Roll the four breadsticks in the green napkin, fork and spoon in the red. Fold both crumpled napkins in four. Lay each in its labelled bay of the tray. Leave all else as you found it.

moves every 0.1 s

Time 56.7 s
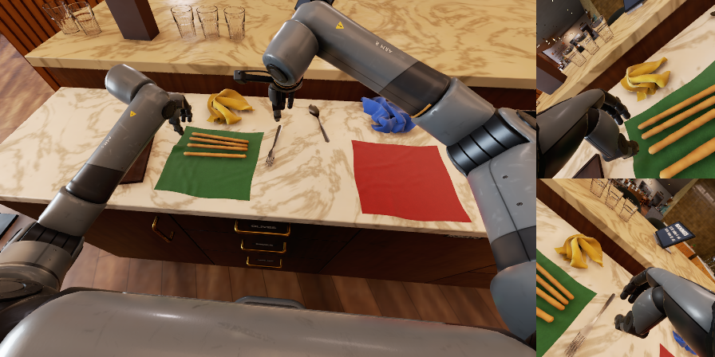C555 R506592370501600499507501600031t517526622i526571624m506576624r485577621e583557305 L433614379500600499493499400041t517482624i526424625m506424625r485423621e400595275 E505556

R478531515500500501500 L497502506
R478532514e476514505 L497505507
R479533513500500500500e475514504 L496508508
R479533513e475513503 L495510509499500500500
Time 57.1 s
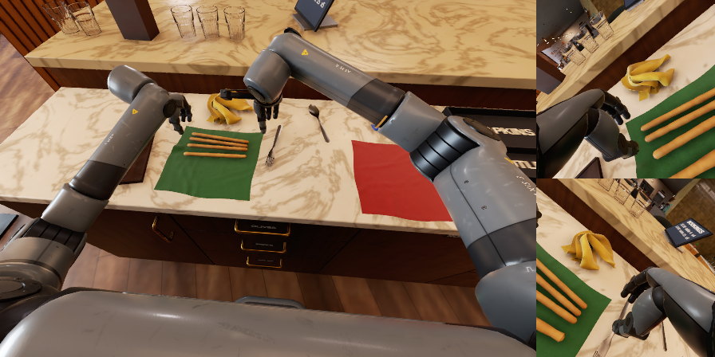C555 R495607377501600498507502600043t516517624i526576625m506576625r485577621e572562307 L431617382500600498493498400041t517482624i526424625m506424625r485423621e401595277 E505556

R481531512500500501500e476512502 L495511510
R483529511 L496511510
R488523508500500501500 L497509508
R492516505 L498506505500500501500
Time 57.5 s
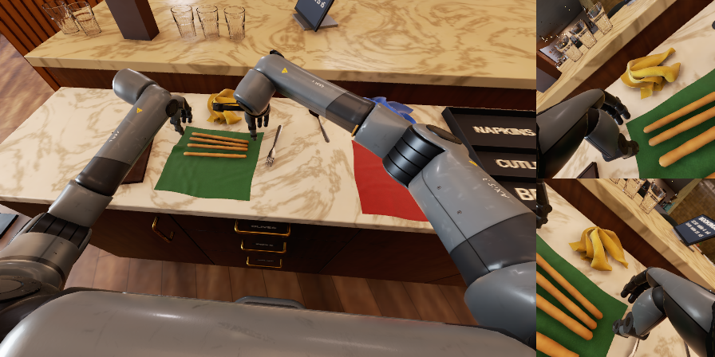C555 R489619381500600497506503600043t516517624i526576625m506576625r485577621e563566307 L429621386500600497493497400041t517482624i526424625m506424625r485423621e403594279 E505556

R496508503500500500500 L499502502
hold
hold
hold
hold
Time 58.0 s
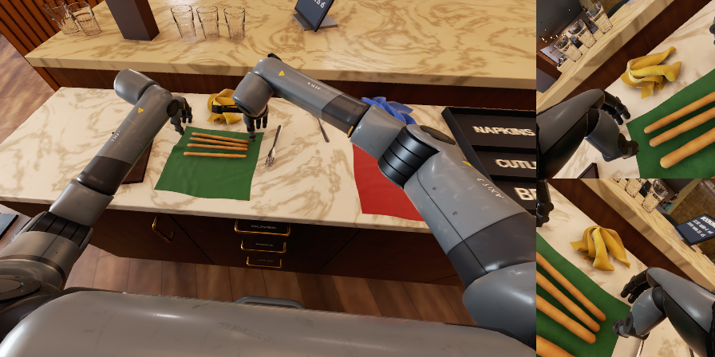C555 R488620382500600497506503600043t516517624i526576625m506576625r485577621e561567308 L429622387499600497493497400041t517482624i526424625m506424625r485423621e403594280 E505556

R501502499 L500502499
R501503499 L500504499
R501505498 L501506498
R501507498 L501507498
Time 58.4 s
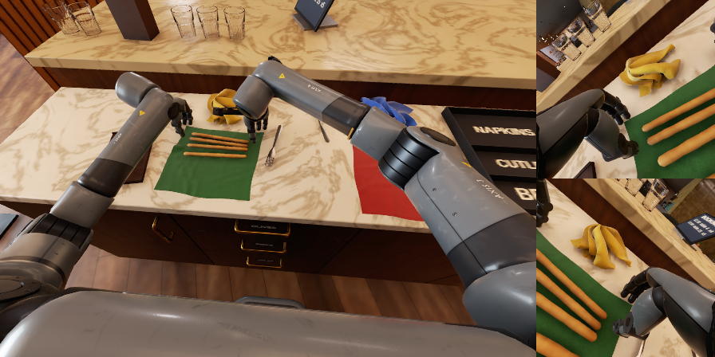C555 R488622381500600497506503600043t516517624i526576625m506576625r485577621e561567307 L429624386499600497493497400041t517482624i526424625m506424625r485423621e403595279 E505556

R501508498 L501508498
R501507498 L501507498
R500506498 L501506498
R500504499 L501505499
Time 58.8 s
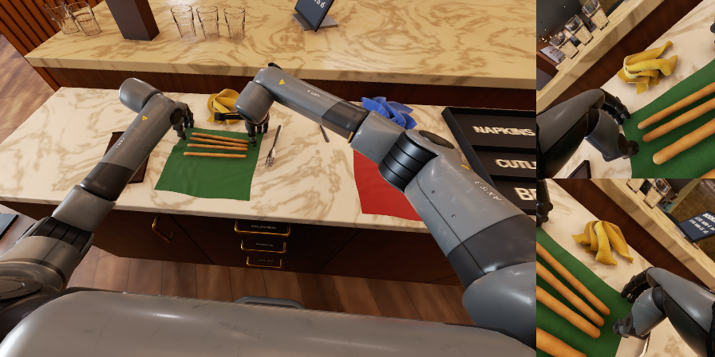C555 R488625380500600497507503600043t516517624i526576625m506576625r485577621e561569307 L429626385499600497493497400041t517482624i526424625m506424625r485423621e403596278 E505556

R500502499
Lm500499500
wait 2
Rt500507500i499494500m500494500r500495500 Lt500495500i500505500m500505500r500506500
R500501500501500500500 L501501499501500499500
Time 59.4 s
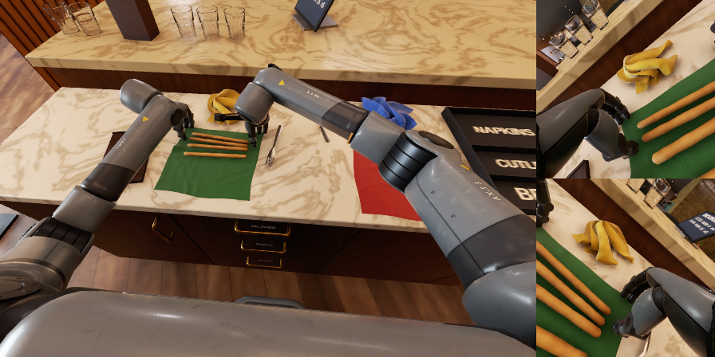C555 R488625380500600497506503600041t516518624i526575625m506575625r485576621e562569307 L429627385499600498493498400040t517481624i526425625m506425625r485425621e403596278 E505556

R500501500502500500500i499494500m500494500r500495500 L501501499502500499500t500495500m500505500r501506500
R500501499502500500500t500505500i499494500m500494500r500495500 L500501500502500500500t500495500i500505500m500505500r501506500
Rt500505500i499494500m500494500r500495500 L499501500m500505500r501506500
Rt500505500i499493500m500494500r500495500 Lt500495500i500505500m500505500r501506500
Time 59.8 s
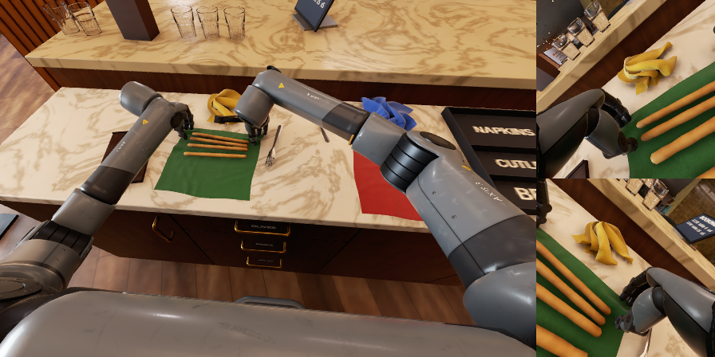C555 R488625380500600500506500600025t516526624i525567625m506567625r485569621e562569307 L430627385500600500493500400028t517476624i526431625m506432625r486433621e403597276 E505556

Rt500505500i499493500m500494500r500494500 Lt500495500i500505500m500505500r501506500
Rt500506500i499493500m500494500r500494500 Lt500494500i500505500m500505500r501506500
Rt500506499i499493499m500494499r501494500 Lt500494500i500505500m500505500r501506500
Rt500506499i499493499m500494499r501494500 Lt500494500i500505500m500505500r501506499
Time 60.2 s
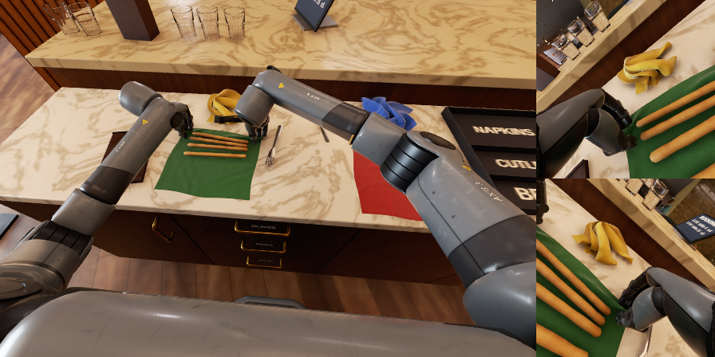C555 R488625380500600500507500600011t516532624i525559625m506559625r486562621e562569307 L429627385500600500493500400018t517472624i525437625m506438625r486440621e403597276 E505556

Rt500506500i499494500m500494500r501494500 Lt500493499i500505500m500505500r501506499
Ri500495500r501494500 Lt500493499i500505500m500505500r501506500
Rt500504500i499494500m500495500r501494500 Lt500493499i500505500m500505500
Rt500506500i499494499m500494500r501494500 Li500505500m500506500r500505500
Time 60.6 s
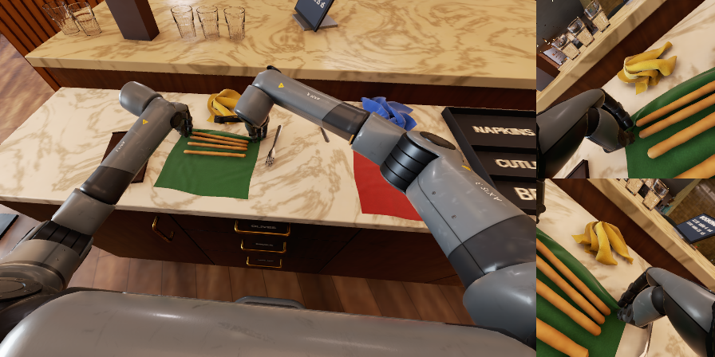C555 R488625380500600500506500600000t516537624i524553625m506553625r487554621e562569307 L429627385500600500493500400005t517465624i524443625m506444625r487447621e403597276 E505556

Rt500506500i499494499m500494500r501494499 Lt500495500i499505500m500506500r500505500
Rt500507499r500495499 Lt500496500i499506500m500506500
Rt501511496i499492497m500496498 Lt500495500i499507499m500505499
Rt502520493i499487495m500493496 Lt500494499i499507498m500504499
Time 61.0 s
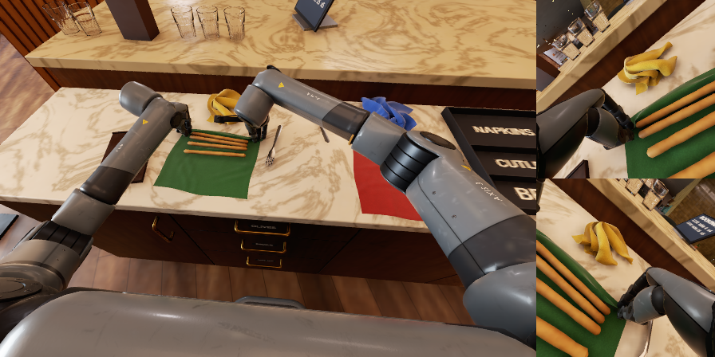C555 R488625380500600500506500600000t516538625i524552625m506550626r487548621e562569307 L429627385500600500493500400000t516462624i524447626m506450626r487452621e403597276 E505556

Rt503526489i499484493m500492495 Lt501497499i500504499m500503499
Lt501489496i499508497m500505497
Lt502481493i499512495m500507496
Lt503476490i499514494m500509495
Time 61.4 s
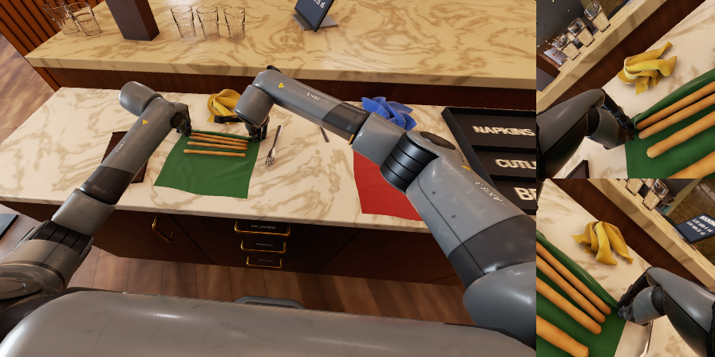C555 R488625380500600500506500600000t516539624i524551625m506550625r487548621e562569307 L429627385500600500493500400000t516462624i524449625m506450625r487452621e403597276 E505556

hold
Lt503477491
hold
hold
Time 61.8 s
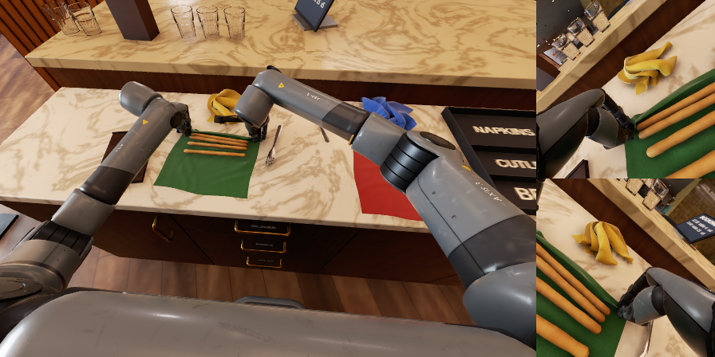C555 R488625380500600500506500600000t516539624i524551625m506550625r487548621e562569307 L429627385500600500493500400000t516461624i524449625m506450625r487452621e403597276 E505556

R500499501 L500499500
R500497501501500500500 L500497500
R500494501 L499494500501500500500
R500491501502500500500 L500491499502500500500
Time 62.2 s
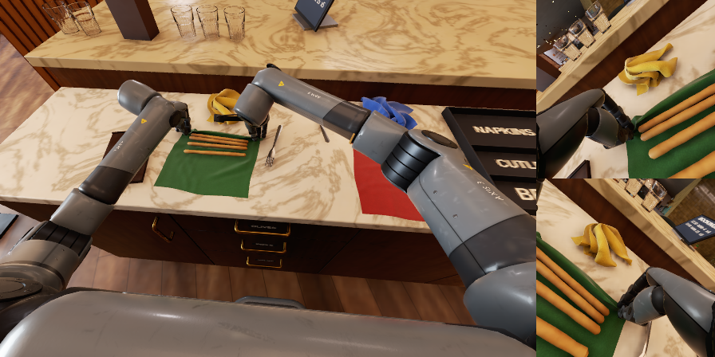C555 R488623380500600501506499600000t516539624i524551625m506550625r487548621e563568307 L429625385500600501493501400000t516461624i524449625m506450625r487452621e403597276 E505556

R501490500502500500500 L500489498503500500500
R501490500503500500500 L499490497503500500500
R500490499504500500500 L500491496503500500500
R500492498504500499500 L500491496504500500500
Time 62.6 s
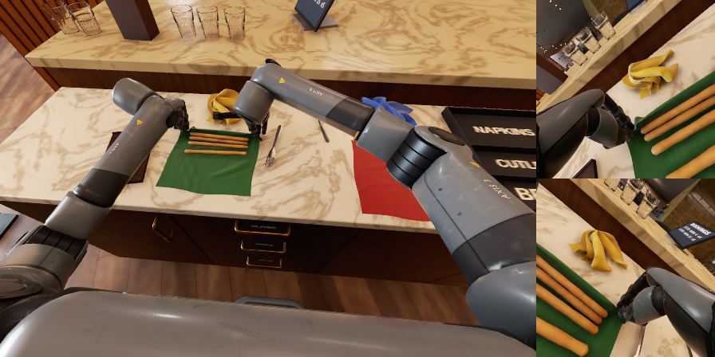C555 R488619380500600506506494600000t516539624i524551625m506550625r487548621e564567307 L429621384500600506493506400000t515461624i524449625m506450625r487452621e402597274 E505556

R500493497504500499500e504492502 L500492494504500499500
R500494495504500500500e506490502 L499494493504500499500
R500496495503500500500 L499496494504500500500
R499498496502500500500 L500498495
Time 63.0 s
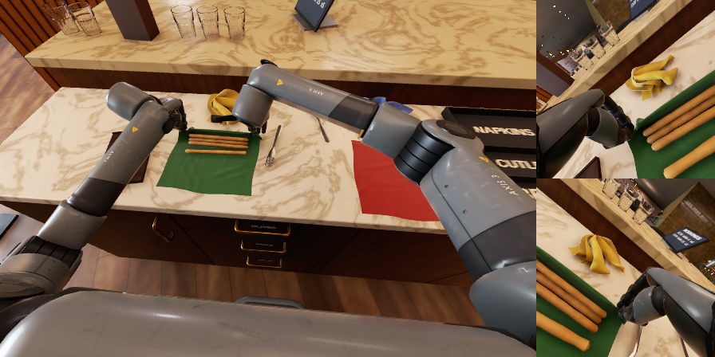C555 R488617379500599511506489599000t515539624i524551625m506550625r487548620e566564308 L429619381501599512494512401000t515460624i524450625m506450625r487452621e400598270 E505556

R500499498 L500499498501500500500
hold
hold
hold
